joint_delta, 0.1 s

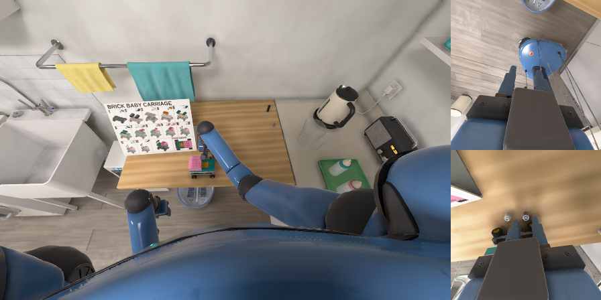R joints -25 26 71 0 -97 34, 541 -3 54, -1 0 -100, -15 -99 0, 27. L joints 6 -26 135 0 -109 -6, 265 234 91, 0 0 -100, 0 -100 0, 40. Torso joints 831. Base. Head -10 59. Camera 97 -12 833, 51 -9 -86, -17 -99 0

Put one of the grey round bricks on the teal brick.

R502495501504509493500 B500500500 E499500
